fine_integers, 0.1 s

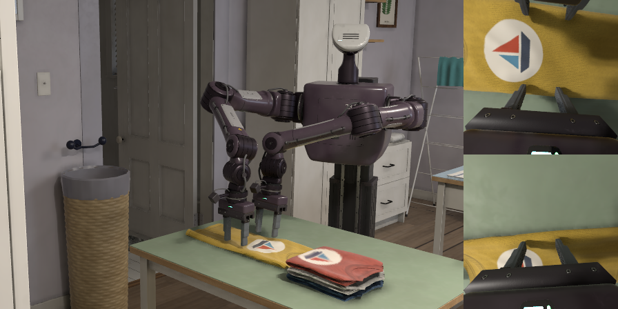R 540 -211 838, 0 0 -100, -36 -93 0, 60. L 407 -161 834, 11 -5 -99, -36 -93 0, 60. Base. Camera 2254 515 1455, -90 -39 -19, -40 92 1
53972,-21142,83844,-30869,5754,-38,5987,40698,-16115,83433,30574,-5665,1854,5957,0,0,0

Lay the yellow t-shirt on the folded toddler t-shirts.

53948,-21181,83646,-30868,5751,-38,5987,40664,-16174,83252,30576,-5663,1853,5957,1,-2,-4
